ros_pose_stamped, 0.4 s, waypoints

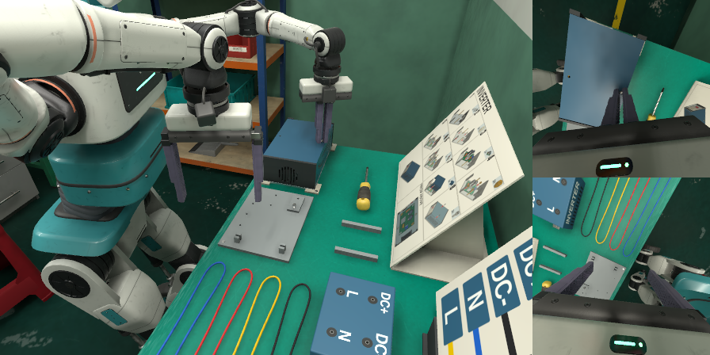R 328 -186 189, 0 0 -100, -100 -7 0, 128. L 528 208 96, 0 0 -100, 98 22 0, 7. Base. Camera 474 -690 579, -10 82 -57, 99 10 -3
right_pose: {position: {x: 0.3280, y: -0.1858, z: 0.1886}, orientation: {x: -0.732, y: 0.681, z: 0.001, w: 0.002}}
right_gripper: {position: 0.1280}
left_pose: {position: {x: 0.5275, y: 0.2080, z: 0.0958}, orientation: {x: -0.626, y: -0.780, z: 0.002, w: 0.001}}
left_gripper: {position: 0.0075}
base: {forward: 0.0000, left: 0.0000, turn_left: 0.000}

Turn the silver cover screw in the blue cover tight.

right_pose: {position: {x: 0.3281, y: -0.1857, z: 0.1886}, orientation: {x: -0.732, y: 0.681, z: 0.001, w: 0.001}}
left_pose: {position: {x: 0.5276, y: 0.2080, z: 0.0948}, orientation: {x: -0.890, y: -0.456, z: 0.002, w: 0.000}}
left_gripper: {position: 0.0000}
